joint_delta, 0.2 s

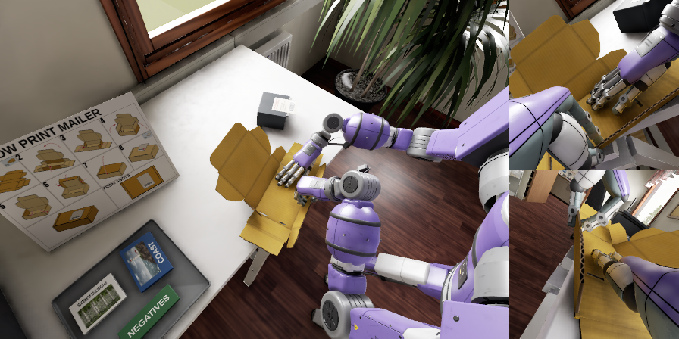R joints 34 38 -11 91 87 -69 -72, 431 -203 698, 4 25 -97, 31 92 25, 33, tips 56 104 74, 27 146 94, 5 158 96, -17 148 93. L joints 49 0 -63 113 -15 -104 57, 374 -99 772, -4 0 -100, -100 3 4, 0, tips 13 -32 123, 21 -46 123, 3 -47 123, -13 -47 121. Torso joints 379. Base. Camera 380 274 1464, 23 -47 -85, -88 -48 3

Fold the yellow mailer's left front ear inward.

R507497486490480502508486t499501500i500498502m499496505r499498503 L498500501495508503498500t502474490i498519488m503509494 B500500500
